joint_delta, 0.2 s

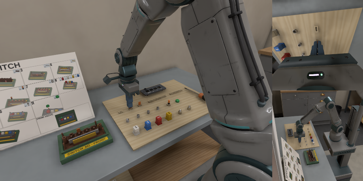R joints -21 21 -17 113 8 47 -90, 512 53 888, 0 0 -100, 100 0 0, 2. Torso joints 431. Camera 14 280 1270, 77 -41 -49, -49 -87 -4

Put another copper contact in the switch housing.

R499501499498499503503498
